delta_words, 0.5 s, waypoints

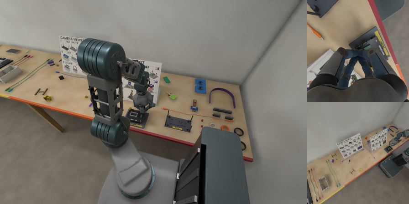R -63 674 499, 0 100 0, -100 0 8, 3, tips 0 -11 158, 11 0 159, 0 11 158, -11 0 159. Base. Head -74 50. Camera 752, 0 77 64, 100 0 0

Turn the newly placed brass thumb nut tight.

R down 4 ccw 62 close 3t500505497i494500496m500493497r507500496 B500500500
